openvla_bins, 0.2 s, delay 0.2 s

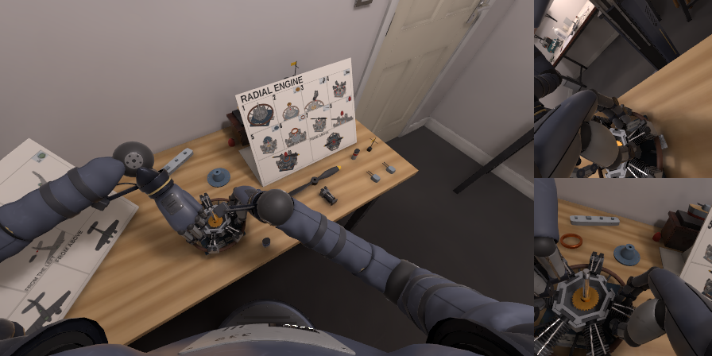R -89 103 630, -32 64 70, -28 -77 58, 24, tips 15 26 124, 24 65 125, 7 65 125, -10 43 56, -22 42 51. L -191 131 568, 12 49 86, -65 -62 44, 29, tips 15 -25 124, 24 -68 125, 6 -69 126, -10 -41 66, -22 -39 60. Base. Head 0 54. Camera 625, 0 -58 -81

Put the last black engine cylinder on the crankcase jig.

128 127 127 128 128 128 79 128 128 128 128 128 128 128 128 128 128 126 132 128 127 131 128 128 128 128 128 128 76 128 128 128 128 128 128 128 128 128 128 128 128 128 128 128 128 128 128 128 128
